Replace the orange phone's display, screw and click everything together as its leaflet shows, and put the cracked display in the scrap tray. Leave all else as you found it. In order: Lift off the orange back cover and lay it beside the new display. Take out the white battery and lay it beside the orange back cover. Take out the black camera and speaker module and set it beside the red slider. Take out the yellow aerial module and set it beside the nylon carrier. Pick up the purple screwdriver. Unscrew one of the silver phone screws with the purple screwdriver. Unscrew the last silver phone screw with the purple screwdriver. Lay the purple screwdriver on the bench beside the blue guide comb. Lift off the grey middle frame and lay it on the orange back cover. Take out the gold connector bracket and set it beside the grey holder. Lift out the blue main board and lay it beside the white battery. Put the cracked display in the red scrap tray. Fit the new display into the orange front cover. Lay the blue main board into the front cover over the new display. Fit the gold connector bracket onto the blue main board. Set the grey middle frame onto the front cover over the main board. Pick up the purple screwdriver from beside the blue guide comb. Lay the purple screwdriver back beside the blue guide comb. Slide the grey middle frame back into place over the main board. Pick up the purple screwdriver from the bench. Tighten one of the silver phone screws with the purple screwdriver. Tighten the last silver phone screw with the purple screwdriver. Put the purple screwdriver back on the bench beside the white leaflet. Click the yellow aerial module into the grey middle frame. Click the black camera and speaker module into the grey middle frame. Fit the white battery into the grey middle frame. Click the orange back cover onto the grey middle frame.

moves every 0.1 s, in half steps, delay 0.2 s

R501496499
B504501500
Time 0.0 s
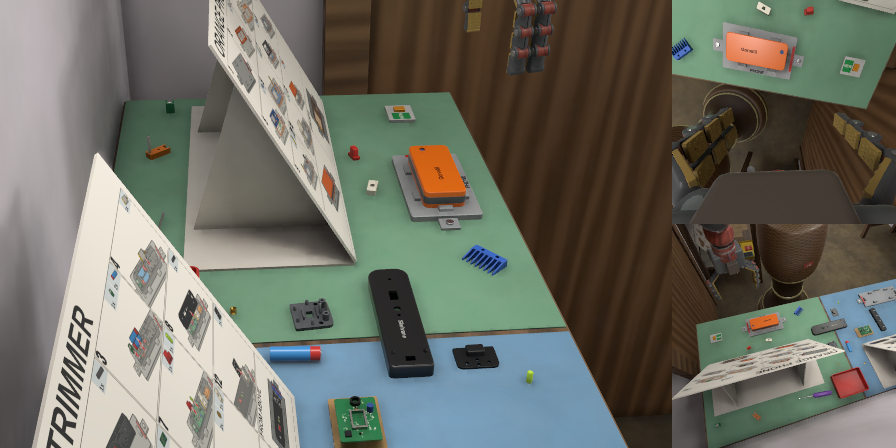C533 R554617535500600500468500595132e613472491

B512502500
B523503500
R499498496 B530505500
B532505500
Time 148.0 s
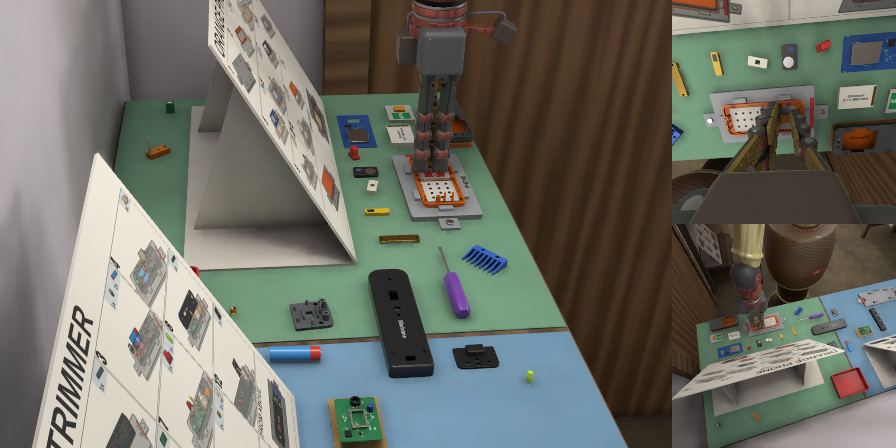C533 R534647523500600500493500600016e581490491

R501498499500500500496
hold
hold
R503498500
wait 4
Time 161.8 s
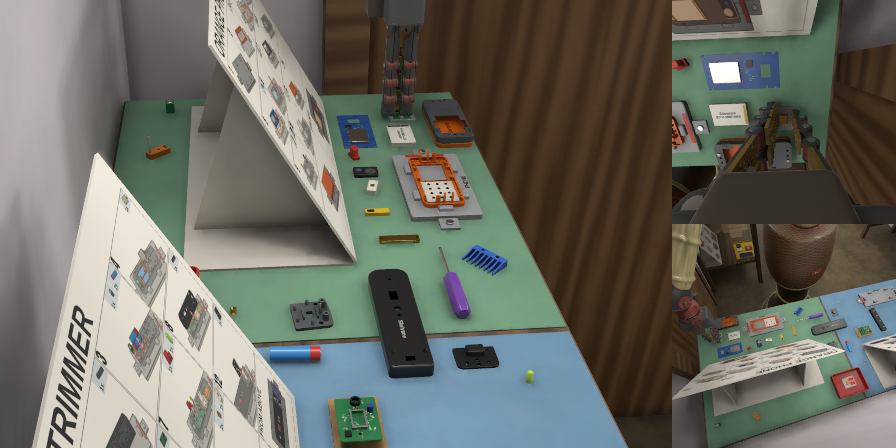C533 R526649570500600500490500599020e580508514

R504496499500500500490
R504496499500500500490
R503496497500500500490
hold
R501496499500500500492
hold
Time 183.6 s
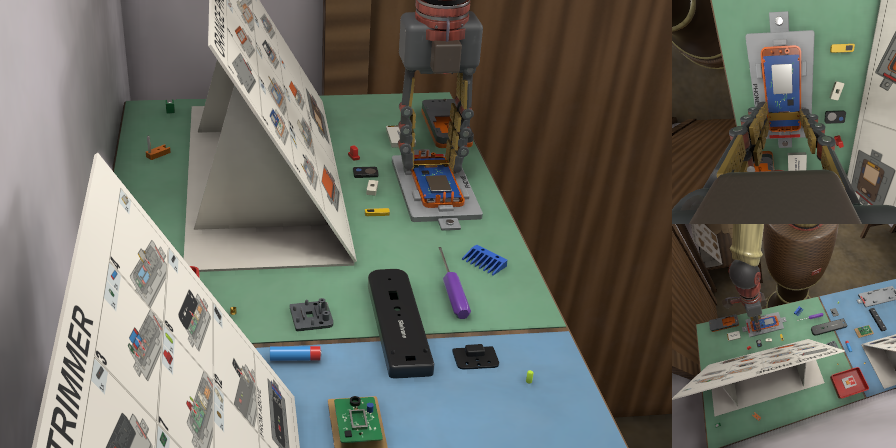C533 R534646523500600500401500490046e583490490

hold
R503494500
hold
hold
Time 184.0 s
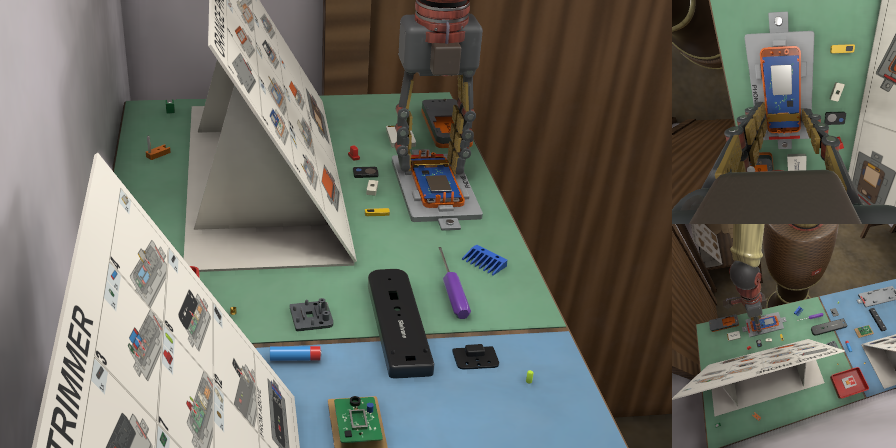C533 R534647523500600500401500490053e583491490

hold
hold
R501482499
R503466503500500500509
R508454526
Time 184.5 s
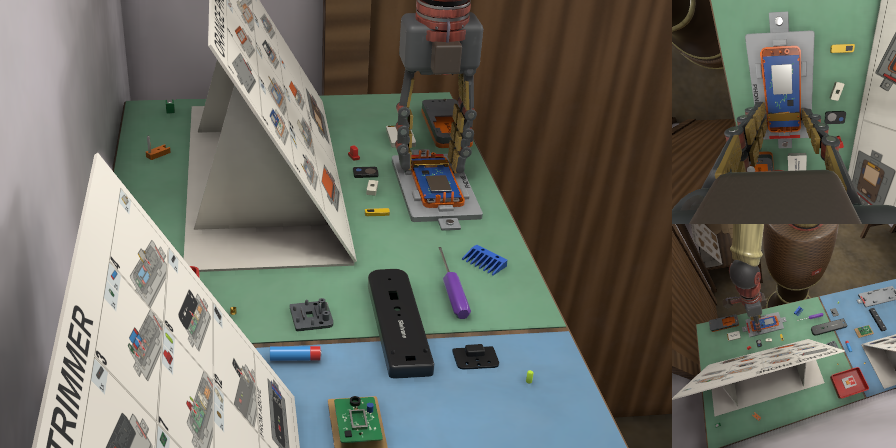C533 R534646523500600500401500490053e583490490

R516458551
R521476577
R524496588
R525506592
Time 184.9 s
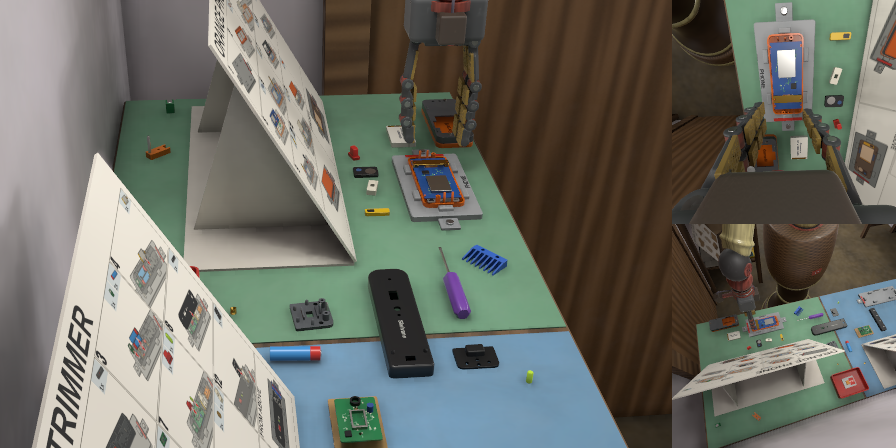C533 R537638532500600500401500490061e588487493

R524506594
R527504594
R525504587
R516504557
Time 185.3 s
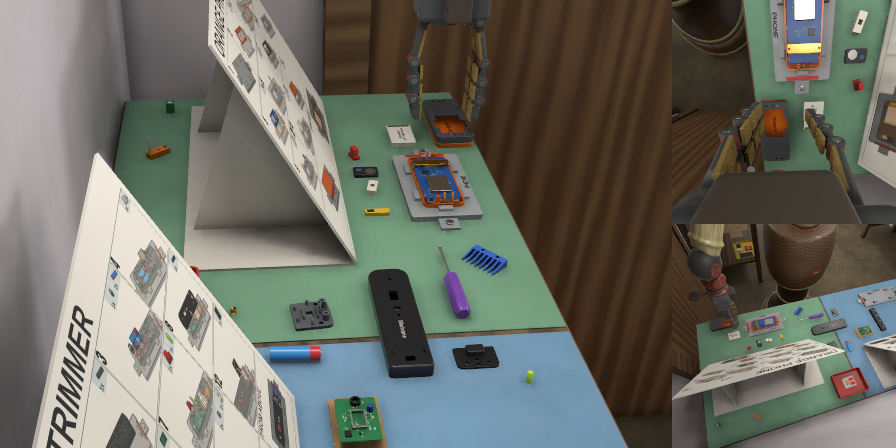C533 R542640551500600499401500490062e590492503

R508508520
hold
hold
hold
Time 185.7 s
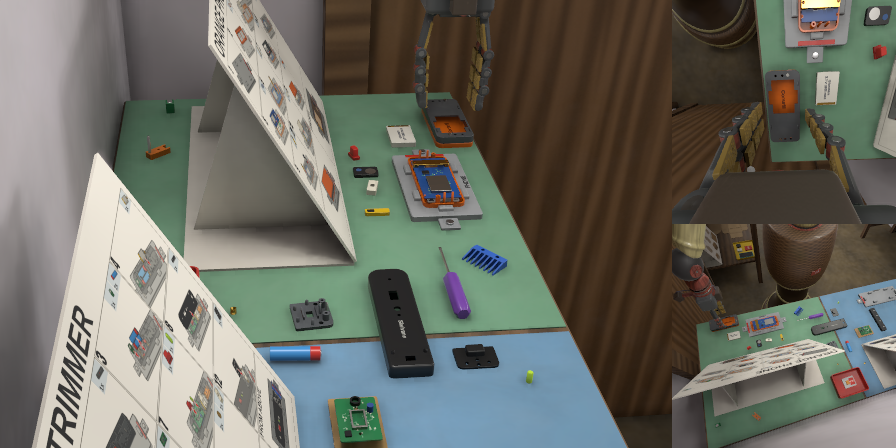C533 R544642559500600499401500490062e590494507

hold
hold
hold
R503510500
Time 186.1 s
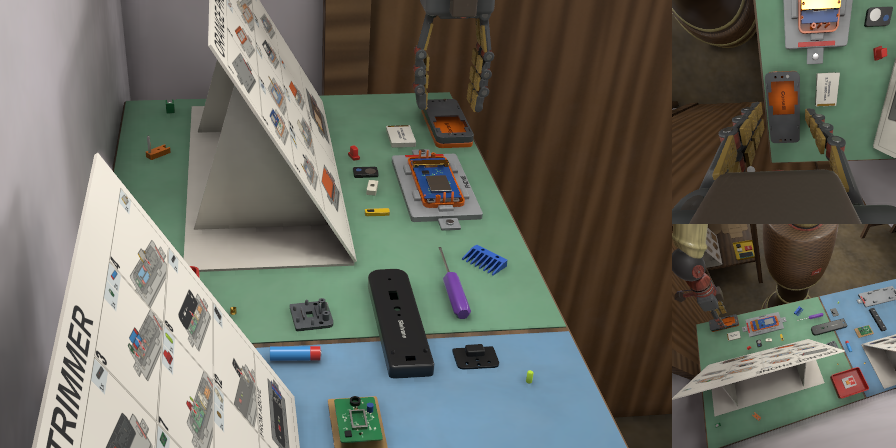C533 R544642559500600500401500490062e590494507

R503520500
R504526499
R501518499
R501512499
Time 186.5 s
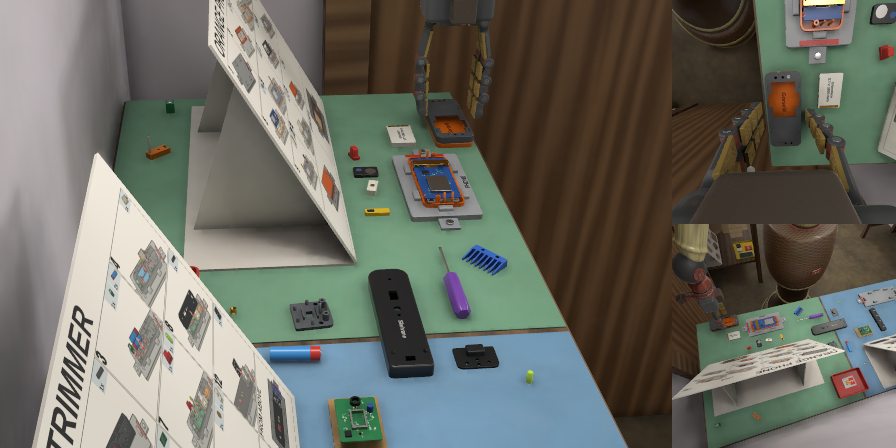C533 R544646559500600500401500490062e589497509

R501504499
hold
hold
R503496500501502501480
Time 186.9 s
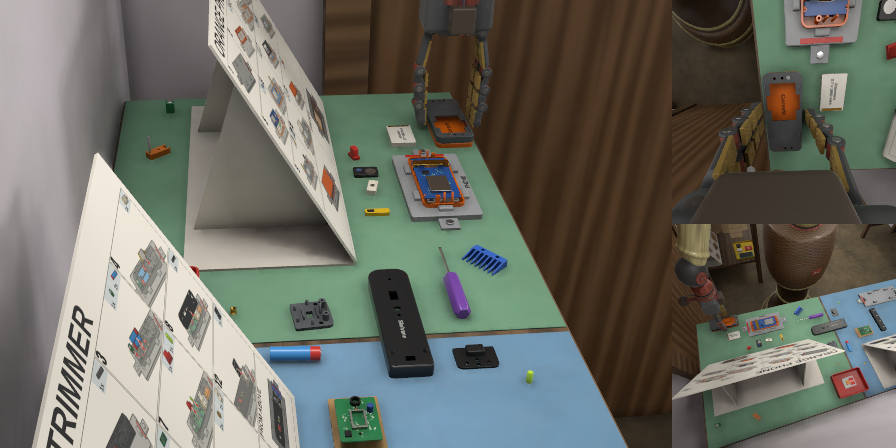C533 R544648559500600500401500490062e589498509

hold
R501496499500500500500
hold
hold
hold
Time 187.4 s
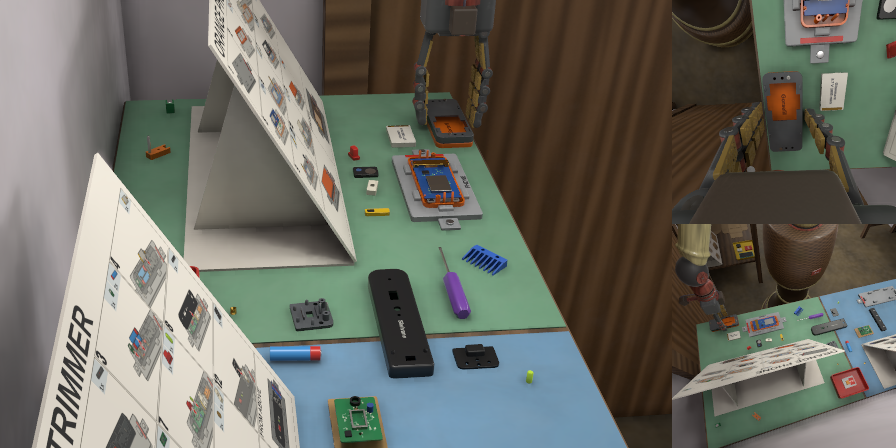C533 R544648559500600500400500490059e589498509

hold
hold
hold
hold
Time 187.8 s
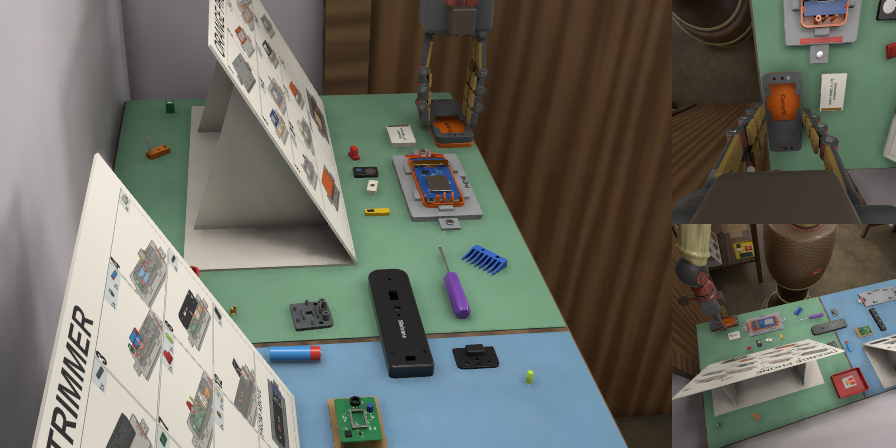C533 R544648559500600500400500490051e589498509

hold
hold
R500458489
R498426474
R490430440
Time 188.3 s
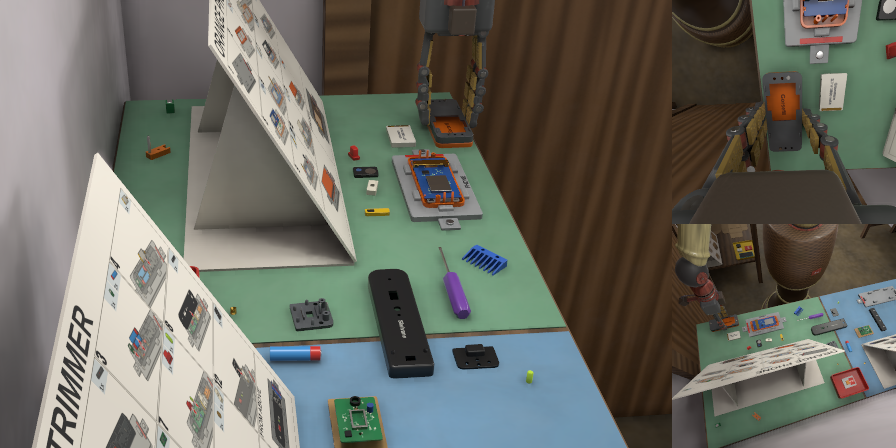C533 R544648559500600500400500490051e589496508

R488470406
R484496388
R481500388
R482498389
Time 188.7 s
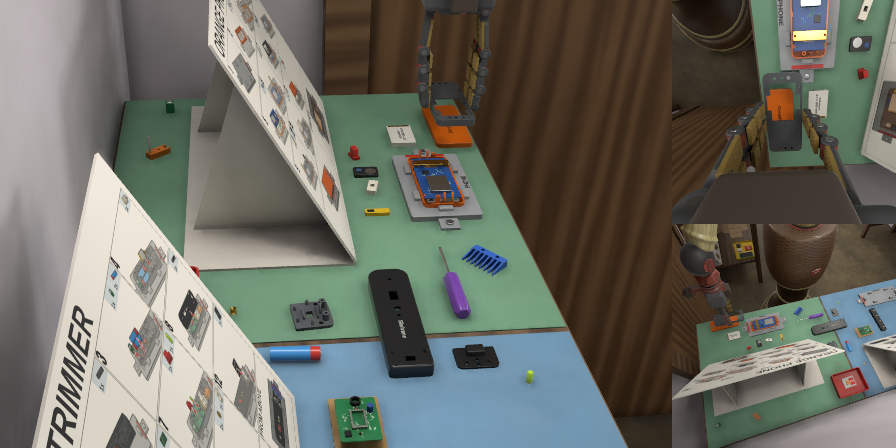C533 R541638545500600501400500490051e590488497

R484498391
R486510402
R490522421
R495522455
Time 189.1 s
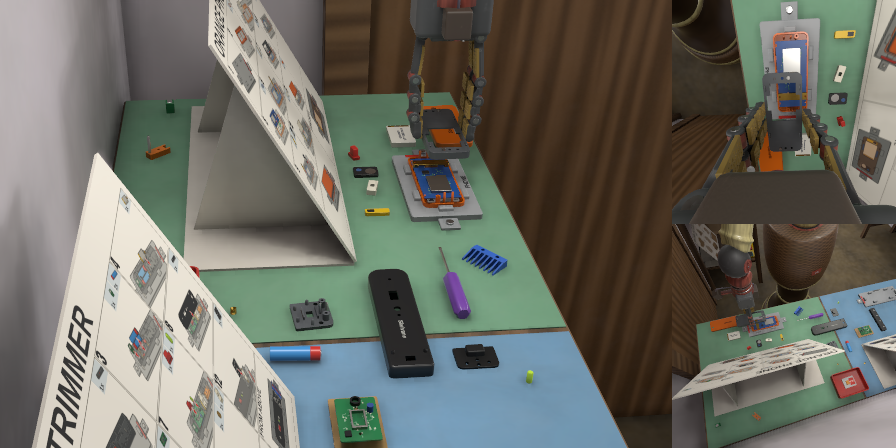C533 R537638523500600501400500490051e588485486

R499512484
hold
hold
hold
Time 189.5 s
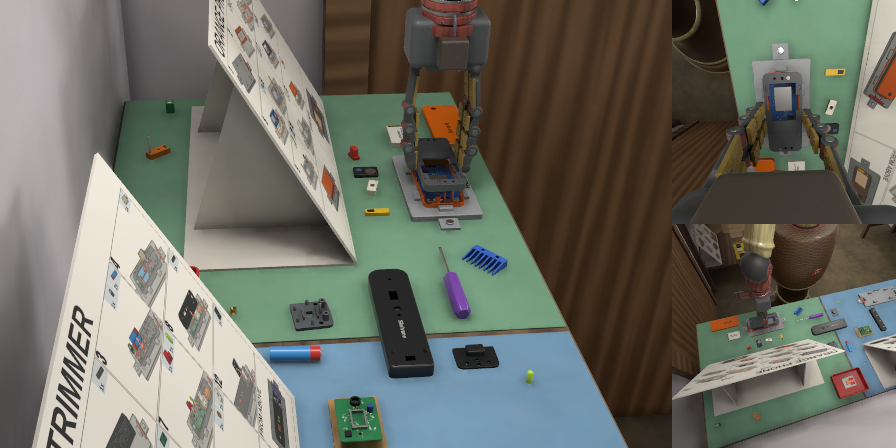C533 R535642515500600500400500490051e585486485

hold
hold
hold
R504502499500500506500
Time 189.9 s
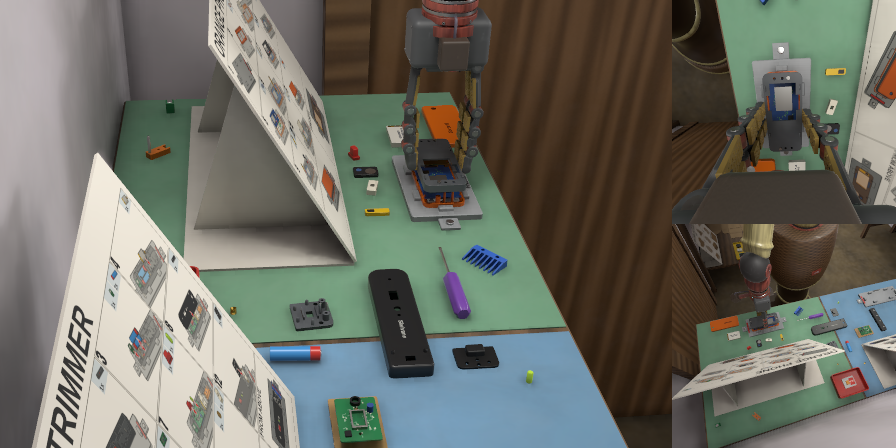C533 R535642515500600500400500490051e585486485

R508504500500500511500
R510506499498500513500
R506504500500500511500
R503504500
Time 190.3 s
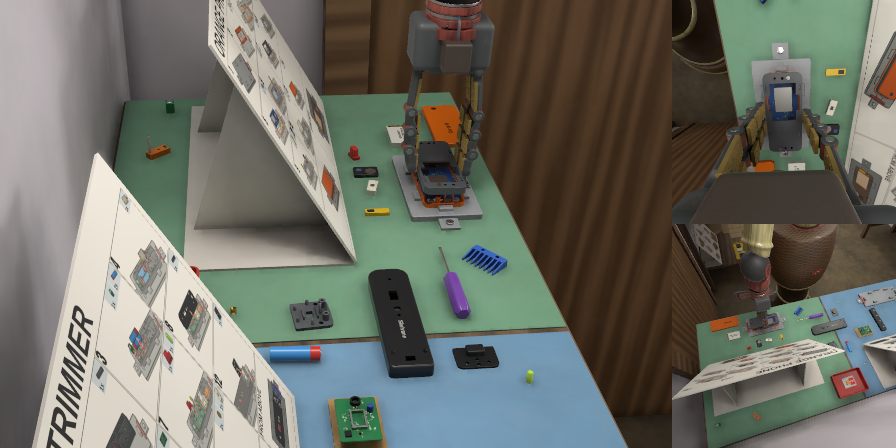C533 R536644515495600500401495490051e587486485

R503502500500500503500
R499498499
R497498497
R497498497500500494500
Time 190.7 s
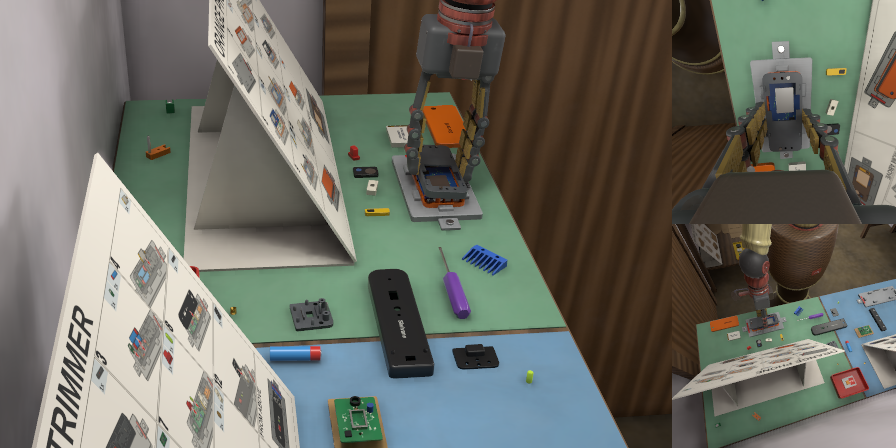C533 R536645515491600499401491490051e588486486

R499498499500500489500
R497498500502500487500
R500498500502500490500
hold
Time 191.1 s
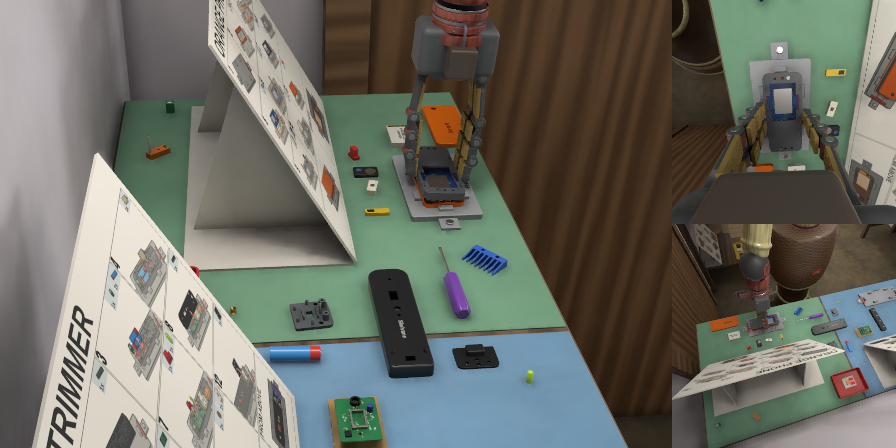C533 R535645515496600499401496490051e585488486

R503498500
hold
hold
hold
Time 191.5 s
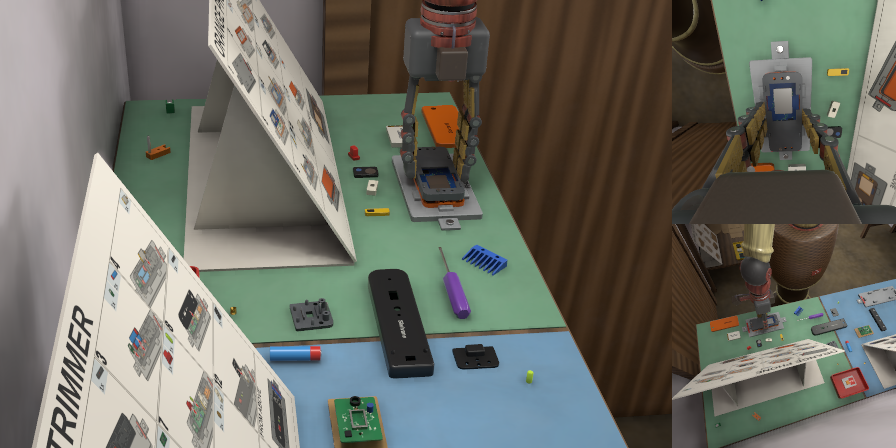C533 R535645515500600500400500490051e584488486

R503498497
R503500497
hold
R503502500
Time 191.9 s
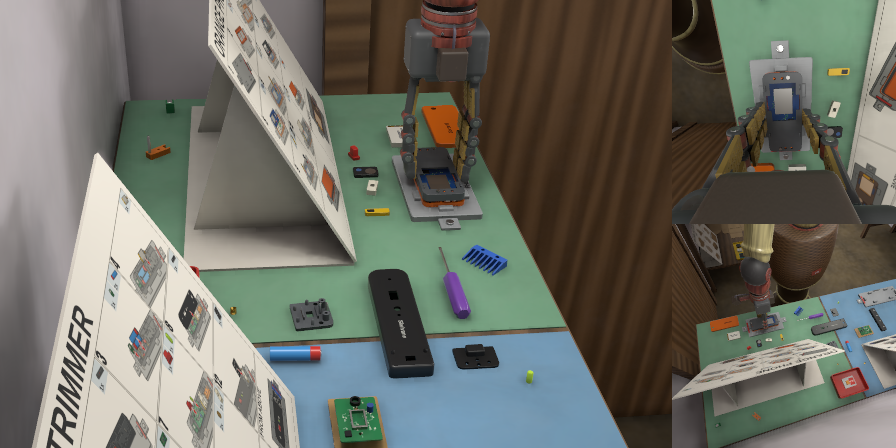C533 R535646515500600500400500490051e584488486

R503504500
R503508500
R501514499
R501518499
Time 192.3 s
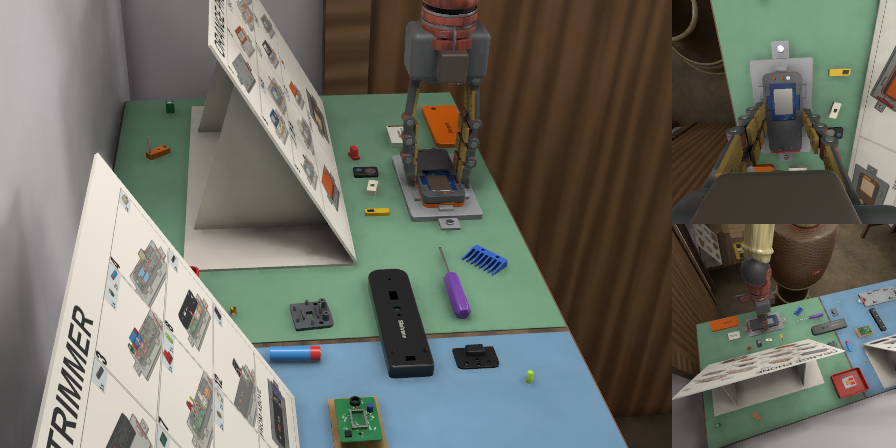C533 R535646515500600500400500490051e583489486

hold
hold
hold
R503508500
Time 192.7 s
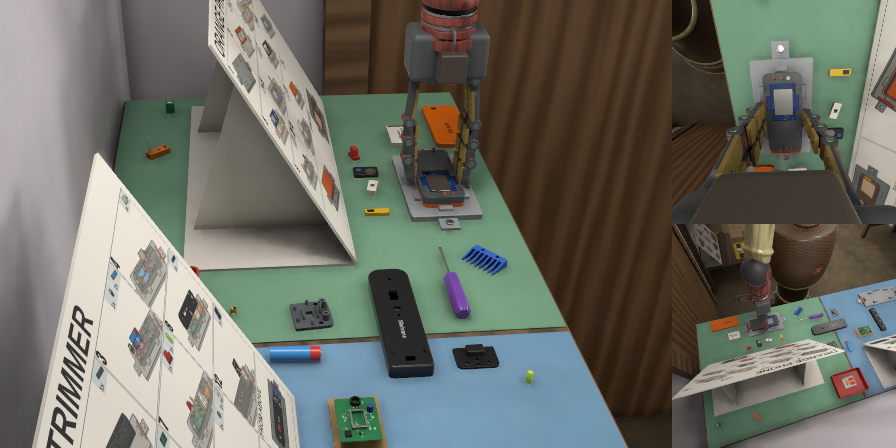C533 R535646515500600500400500490051e583489486

R501502499500500500510
R501500499
hold
hold
hold
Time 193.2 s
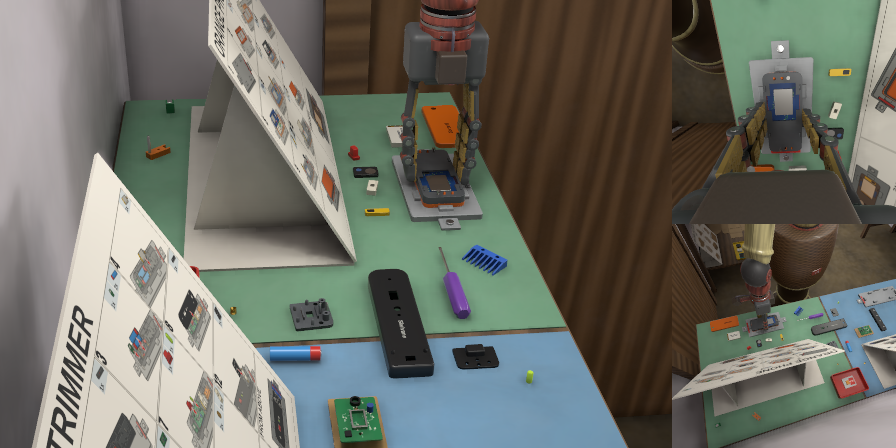C533 R535646515500600500400500490051e583489486

hold
hold
hold
R504496499
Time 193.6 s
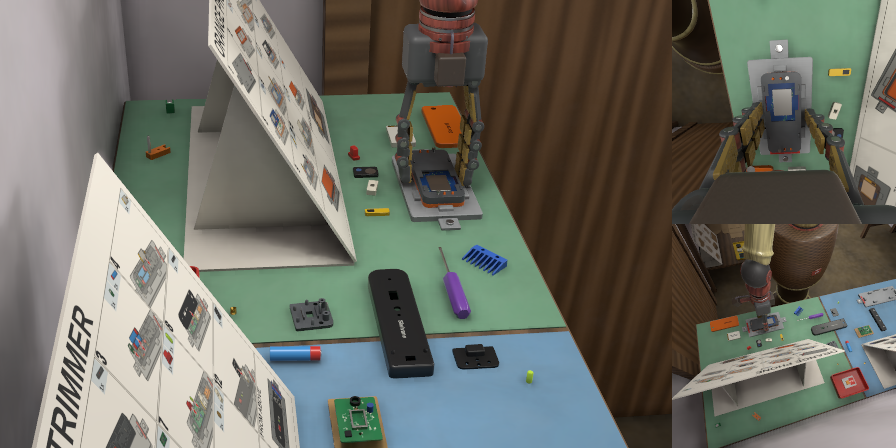C533 R535647515500600500400500490061e583489486

hold
hold
hold
R501480499
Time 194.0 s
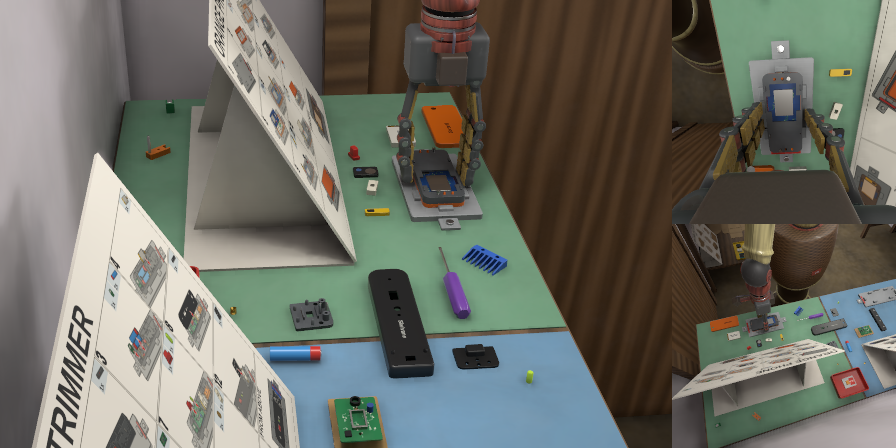C533 R535647515500600500400500490061e583489486

R501462496500502500467
R500450486501520501500
R503456472501544501500
R504472458500566503500
R502488448500578503500
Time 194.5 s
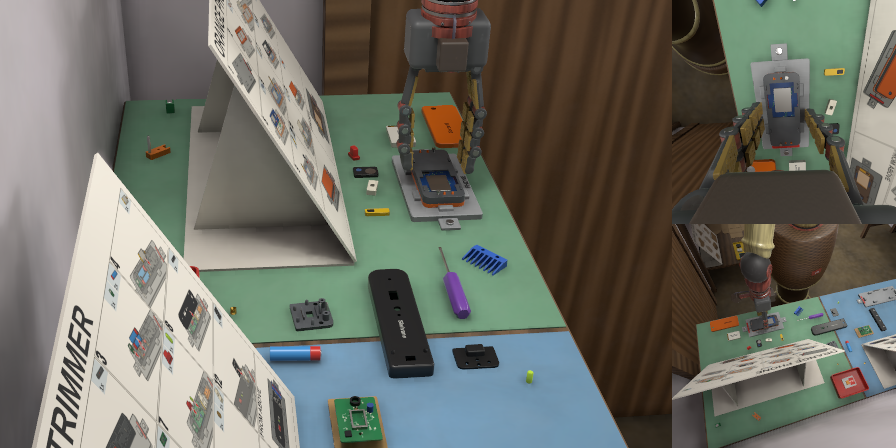C533 R535640513499600500400499499060e587484482

R501498443500586503500
R501498443501588501500
R502496445503588503500
R502496445503586503500
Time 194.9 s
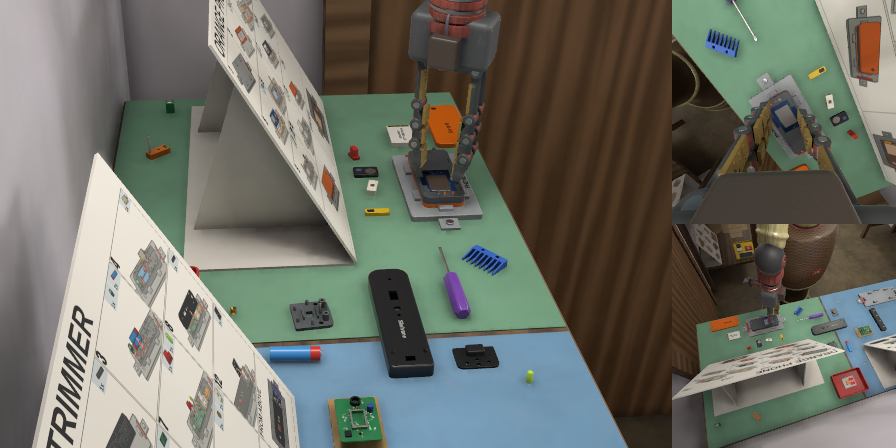C533 R535638503498600502415497552030e588481475

R504496443503588503500
R502496445501588501500
R502498445501588501500
R502496445503588500500
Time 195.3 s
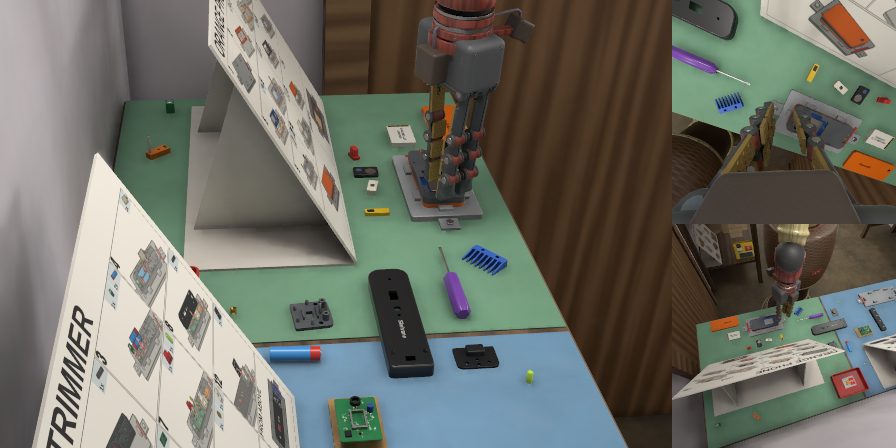C533 R535638492498600505461494592028e588480468

R502496445503588500500
R504496443503588500500
R504498443503588500500
R502496445503588500500
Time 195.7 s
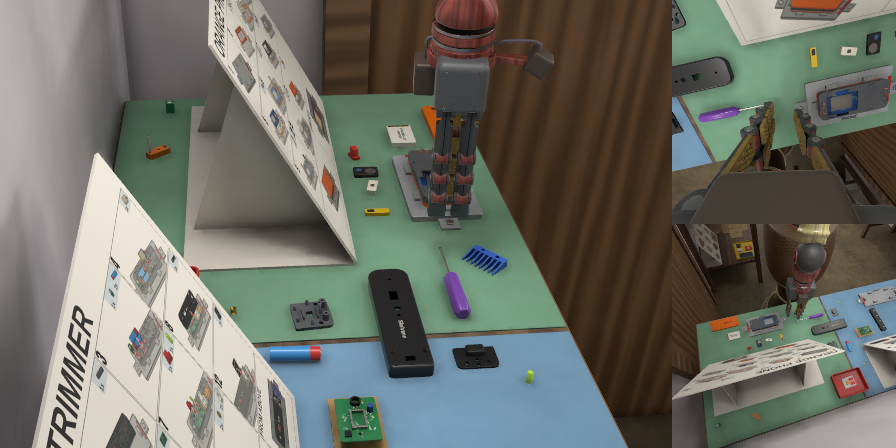C533 R535638482501600507513492599028e588480463

R502496445501588499500
R504498443501588499500
R502498445500588497500
R502500448500584497500
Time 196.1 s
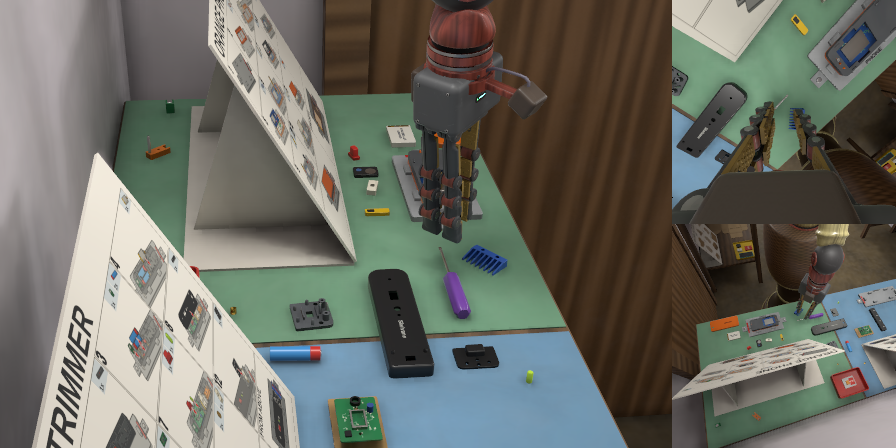C533 R535638469507600507574490567028e586481456

R501510455500572497500
R504522463500556497500
R502518479500530500500
R502504493499512501500
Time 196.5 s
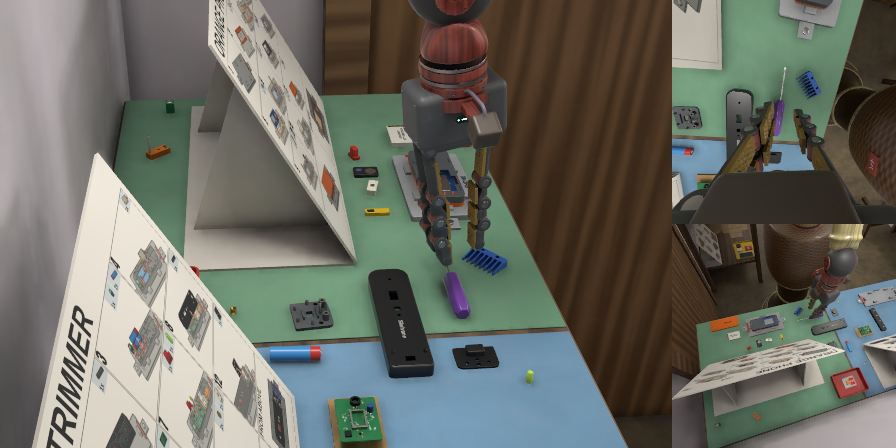C533 R535640459512599503597488519028e583483453

hold
hold
hold
hold
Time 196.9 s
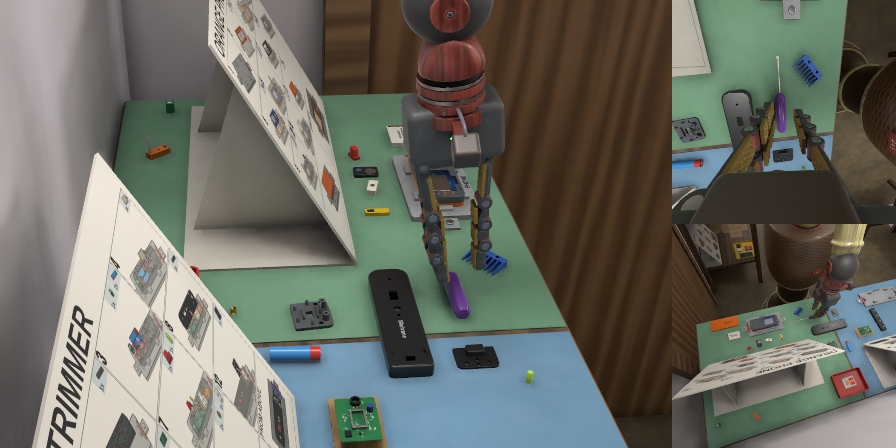C533 R535641457512599501599488509028e582484453

hold
R501498499
hold
hold
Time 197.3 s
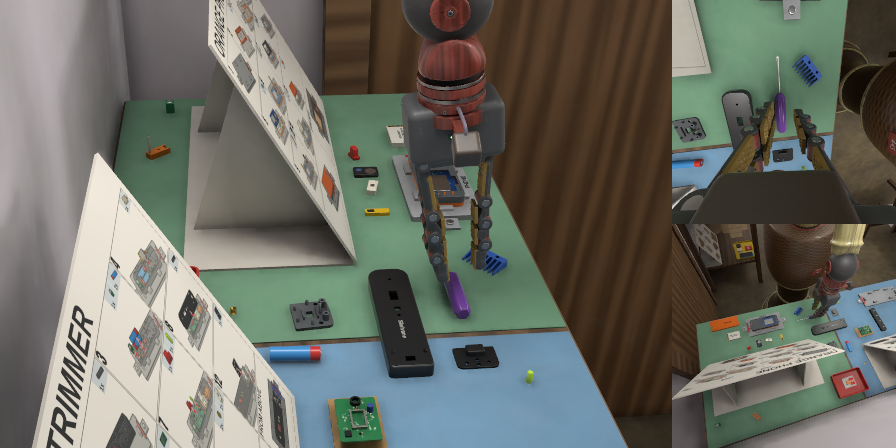C533 R535642457512599501599488510028e582484453

R501498501
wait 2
R500510503
R499524504
R500534503
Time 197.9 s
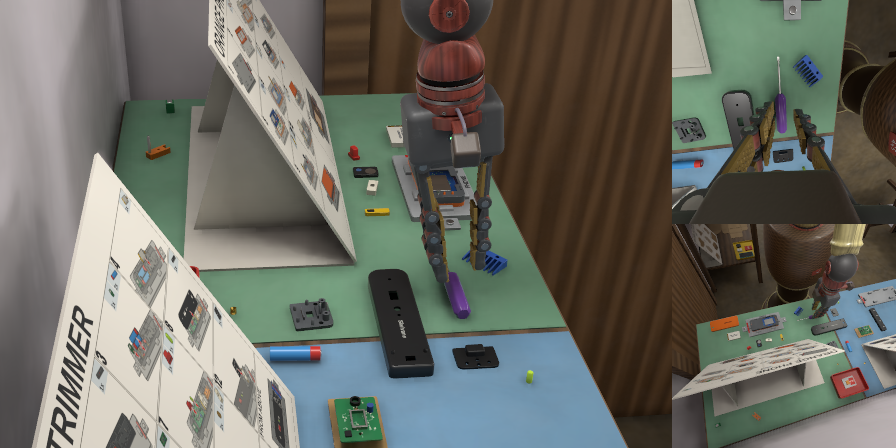C533 R535642458512599501599488510028e582485453

R500532500
R503524500
R503514500
hold
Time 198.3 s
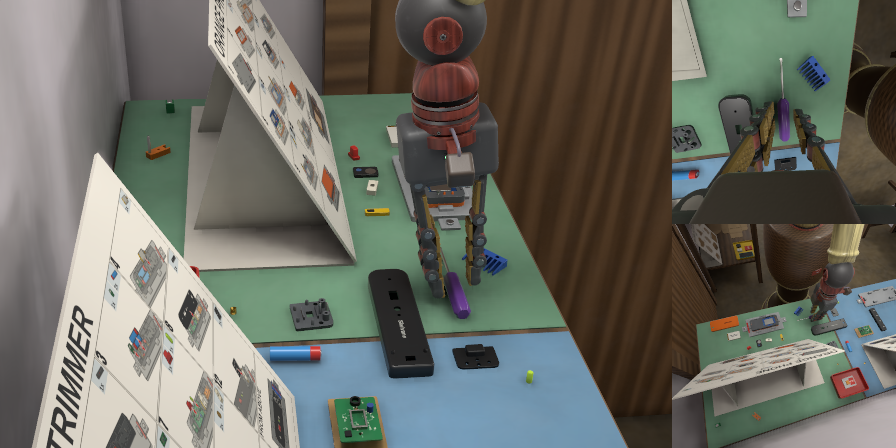C533 R534649458512599501599488510028e577489453

Re477500497
hold
R503502500500500500485
hold
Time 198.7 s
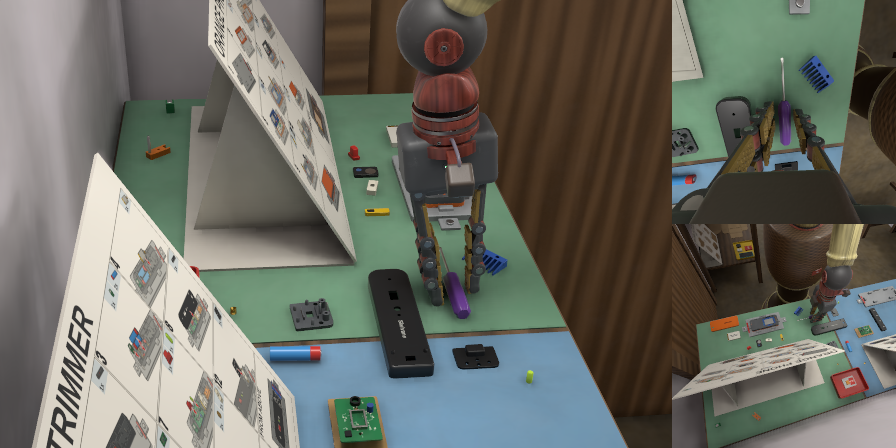C533 R534650458512599501599488510028e576489454

hold
hold
hold
hold
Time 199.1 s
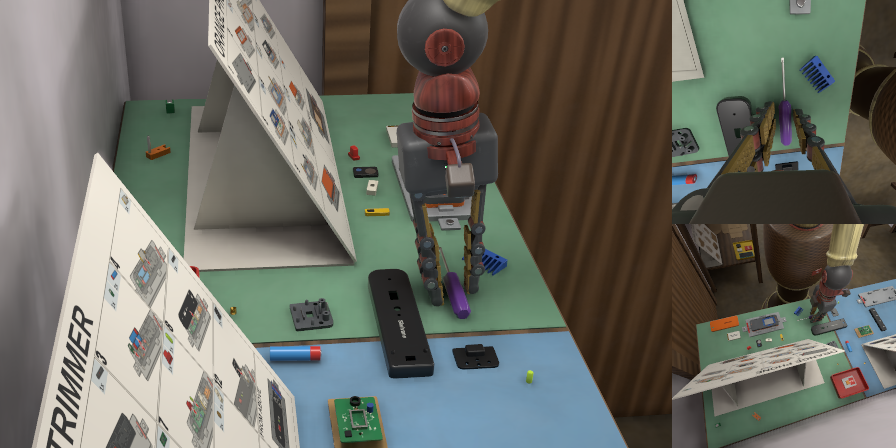C533 R534650458511599501599489510025e576489454

hold
hold
R504498499501502499495
hold
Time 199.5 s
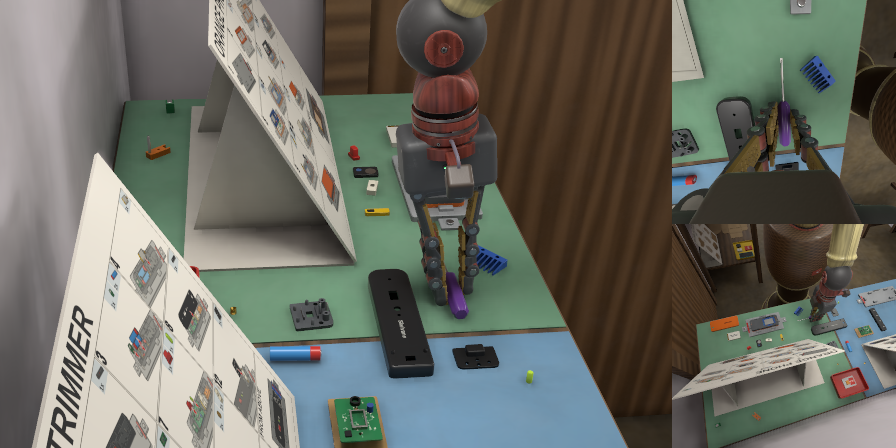C533 R534650458512599501599488510016e576489454

R503498500500500500500
hold
hold
hold
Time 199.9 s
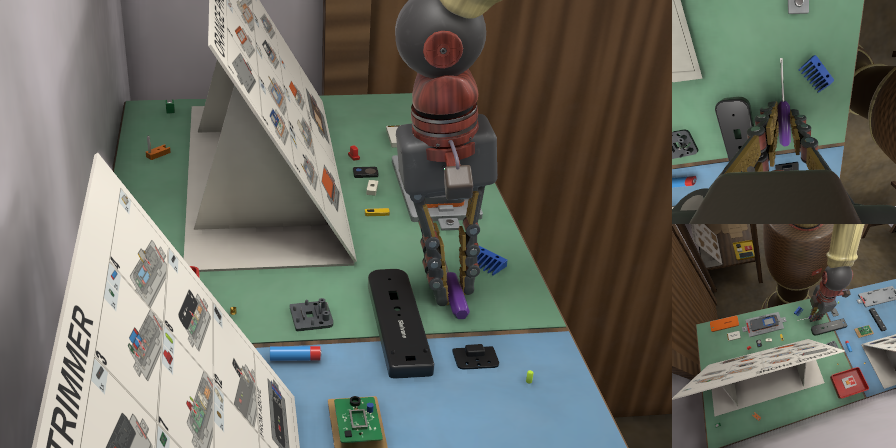C533 R534650458512599501599488509016e576489454

hold
hold
R503456500
R504418504499496499500
R509408524490482501500
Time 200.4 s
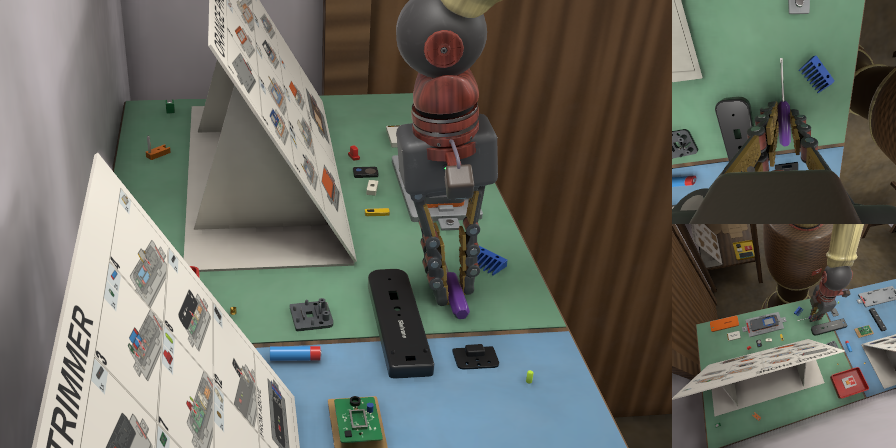C533 R535648458512599501599488509016e577488453

R523434547480464497500
R530460571470446495500
R532476585468436492500
R535486591466432488500
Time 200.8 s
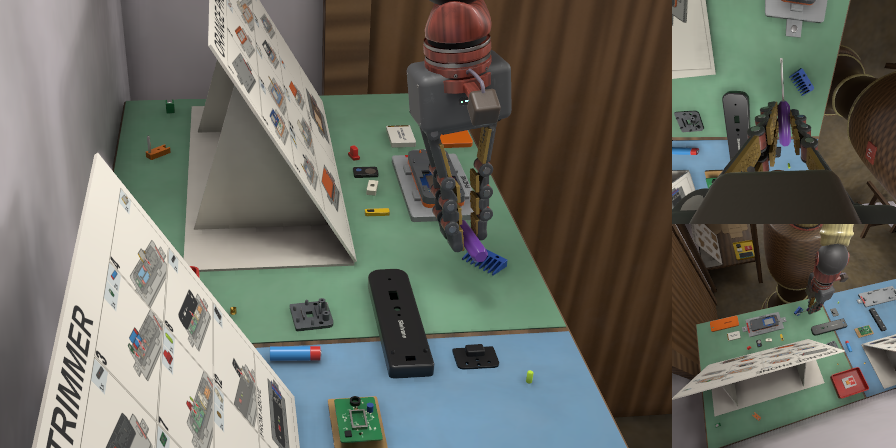C533 R538634467514599492594490533016e587479460

R538486591469432482500
R539486590472432480500
R539484590475432477500
R542484590479430473500
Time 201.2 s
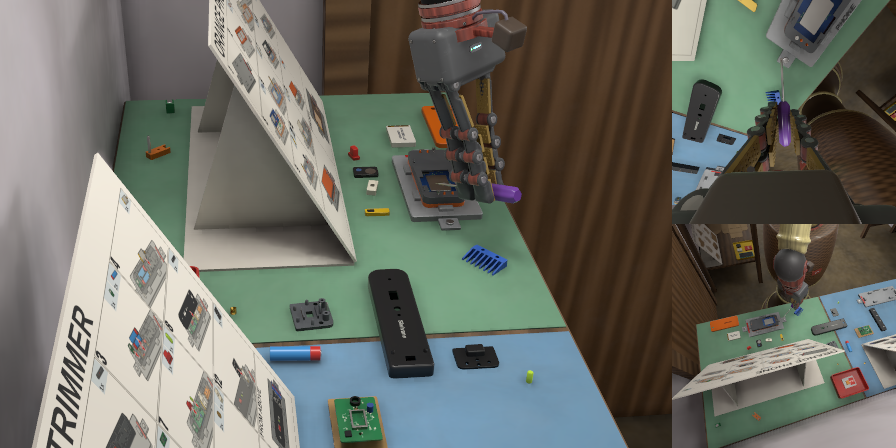C533 R545632483527594480572494569016e585482471

R542484593482430470500
R541484594485430467500
R539486593489432466500
R534498581495438469500
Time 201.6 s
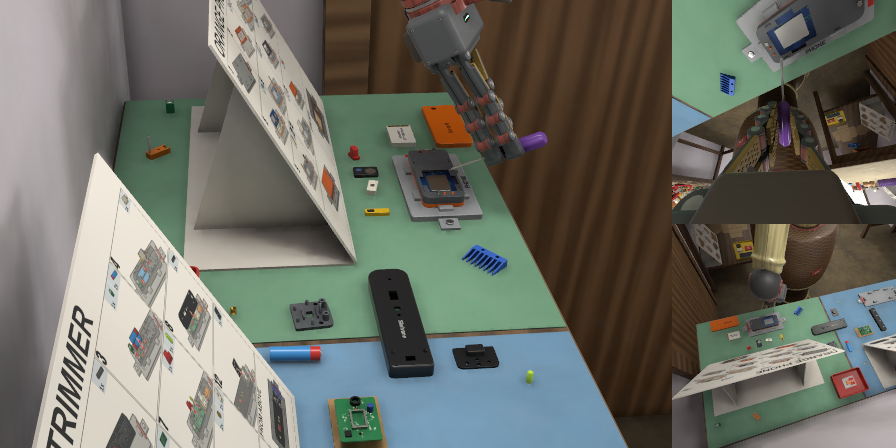C533 R554629504555582487525499597016e576492483

R527514563499450476500
R516536537502470484500
R508548514503486494500
R504536501
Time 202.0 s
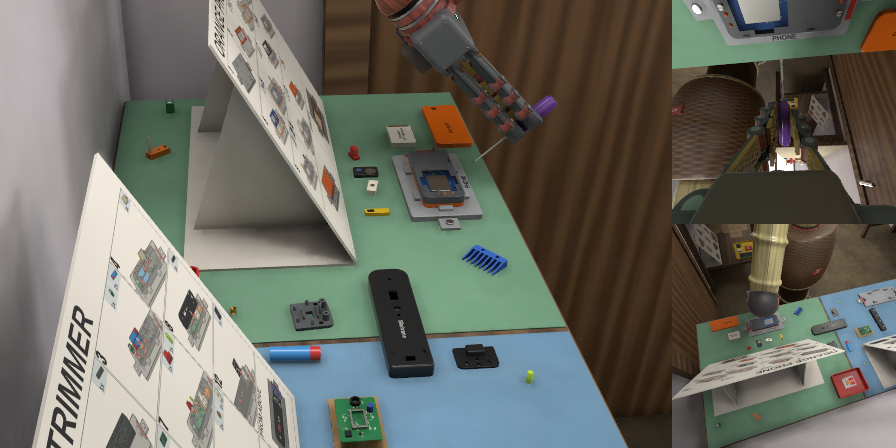C533 R559632517570571505492501600016e569500485

hold
hold
R503496500
hold
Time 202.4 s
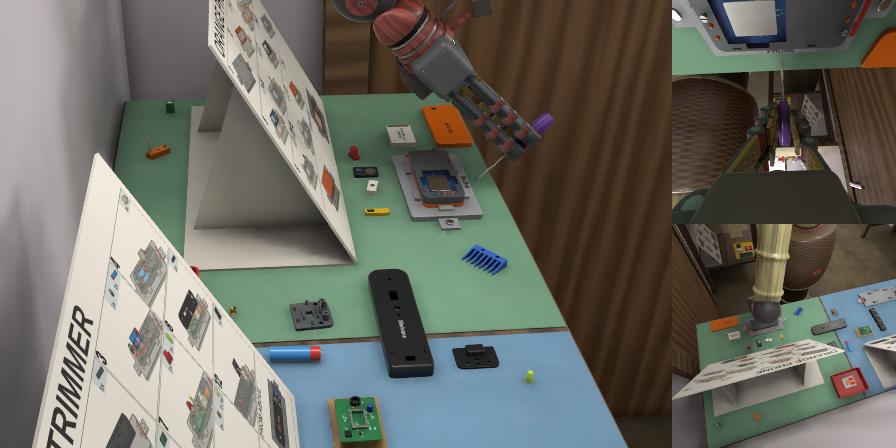C533 R559637517570571507490500599016e567503485

hold
R493504498
R487508496500500503500
R486502497498500513500
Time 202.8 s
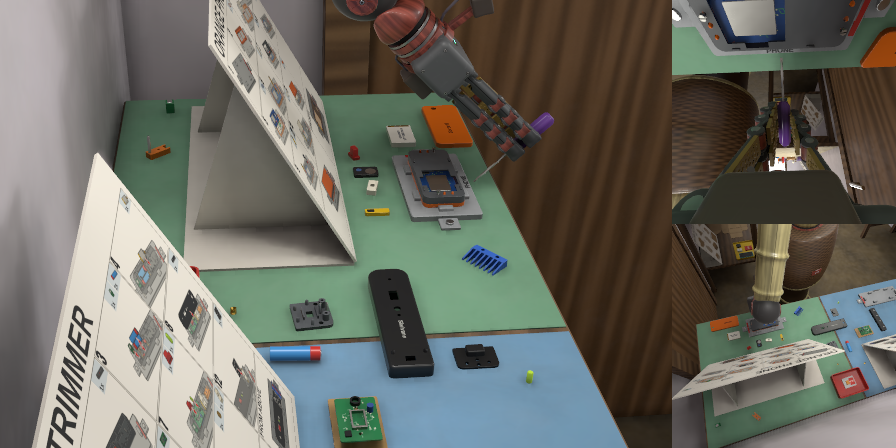C533 R559637518570571507490500599016e567503486

R487492498498500524500
R484484498497500534500
R483482497496502537500
R483484497497502534500
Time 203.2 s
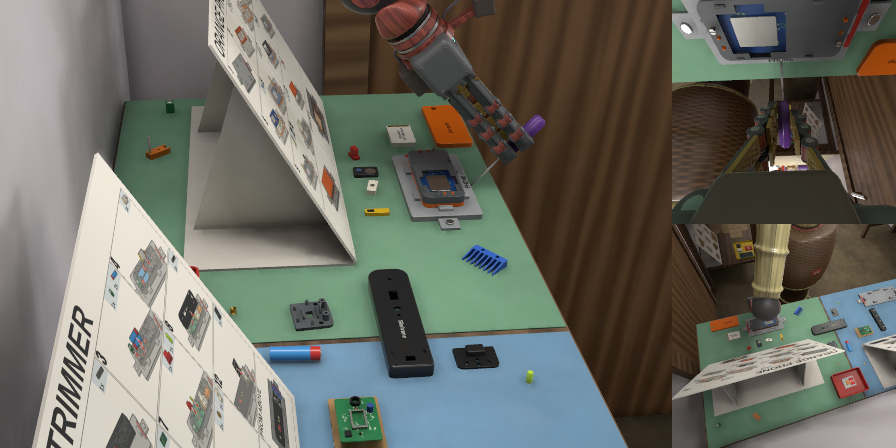C533 R556638517561579507489500599016e570499485

R484486498497500534500
R484488498497500534500
R484488498497500534500
R485490495497500534500
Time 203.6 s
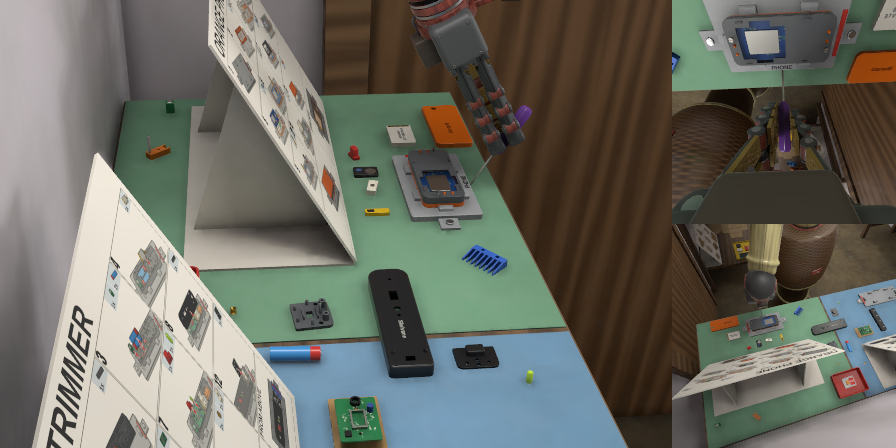C533 R553635517542591505490500599015e580489483

R485492495497500534500
R486494497497500534500
R486494497495500532500
R487496496495500532500
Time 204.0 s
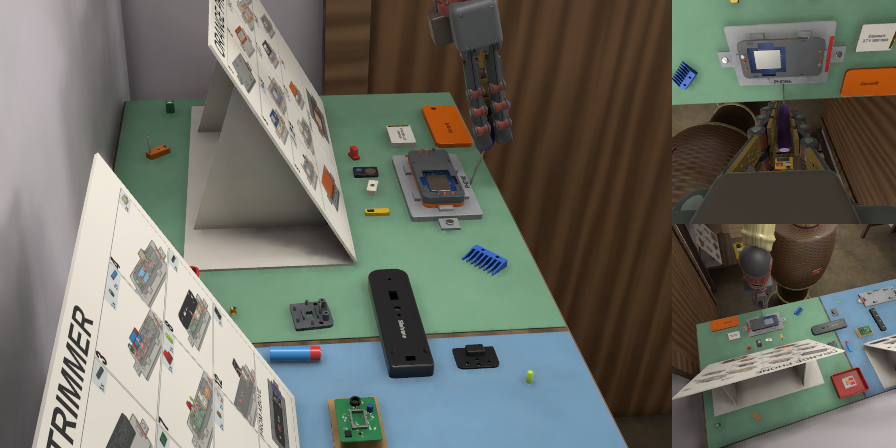C533 R550634517520598503490499599015e590482482

R487496496497500531500
R493496498498500521500
R500498500
hold
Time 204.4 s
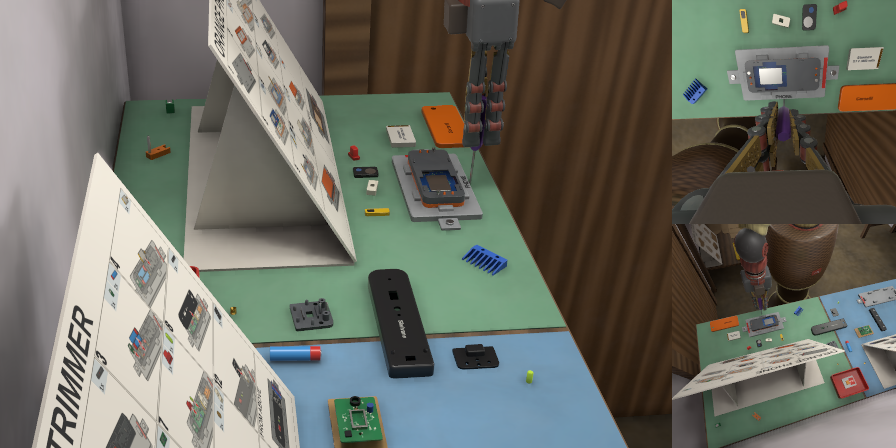C533 R547634516501600501490500599015e596479482

hold
hold
R503496497500500500490
hold
